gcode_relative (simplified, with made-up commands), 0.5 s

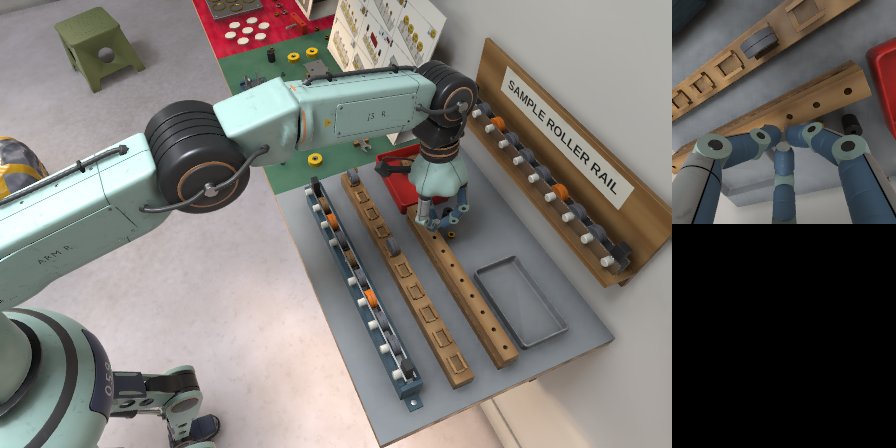R 686 -9 97, 0 -18 -98, 88 46 -9, 8, tips 0 -12 146, 9 5 146, -11 7 146. Base. Camera 363 -402 778, 19 55 -81, 92 -39 -5

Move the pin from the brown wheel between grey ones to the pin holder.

G91 G1 X0.6 Y-0.3 Z-6.0 A0.0 B0.3 C0.6 S0.0
